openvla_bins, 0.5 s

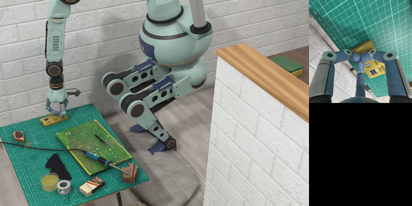R -432 53 2176, -2 83 55, -47 48 -74, 3, tips 0 -10 132, 8 4 132, -8 5 132. Base. Camera 1526, 1 -83 -55

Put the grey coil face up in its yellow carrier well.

128 129 129 128 128 128 19 128 123 130 134 132 131 123 131 130 128 128 128
